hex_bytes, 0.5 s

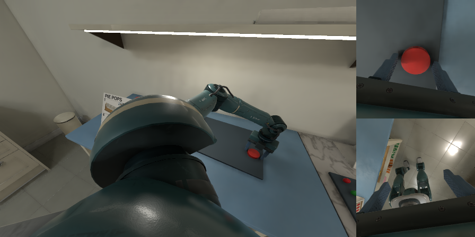R 321 168 -137, 0 100 0, 25 0 -97, 110. L 409 539 383, 1 100 4, 72 3 -70, 70. Base. Head 75 39. Camera 571, 0 62 78, 100 0 0

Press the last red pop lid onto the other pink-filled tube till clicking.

8008008008008008000007FE802828800800800901800800800800800
